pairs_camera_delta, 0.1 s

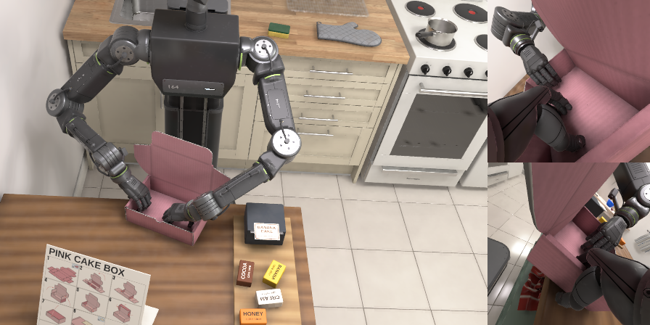R -342 128 1653, -15 67 72, 92 36 -14, 30, tips 12 18 104, 18 61 105, 3 61 105, -10 60 102, -23 63 92. L -201 188 1618, -8 62 78, 91 36 -19, 47, tips 13 -8 104, 18 -68 105, 4 -67 104, -11 -70 102, -23 -71 91. Base. Camera 2148, 10 -69 -72

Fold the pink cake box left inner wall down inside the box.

R: position x=+0 y=+0 z=-2 grip=+1 thumb thumb_x=+0 thumb_y=-1 thumb_z=+0 index index_x=+0 index_y=+0 index_z=+0 middle middle_x=+0 middle_y=+0 middle_z=+0 ring ring_x=+0 ring_y=+0 ring_z=+0 little little_x=+0 little_y=+0 little_z=+0 | L: position x=+0 y=+5 z=+6 rotation rx=+0.6 ry=-0.2 rz=+0.3 grip=-1 thumb thumb_x=+0 thumb_y=-2 thumb_z=+0 index index_x=+0 index_y=+0 index_z=+0 middle middle_x=+0 middle_y=-1 middle_z=+1 ring ring_x=+0 ring_y=+0 ring_z=+0 | base forward=+0 left=+0 turn_left=+0.0
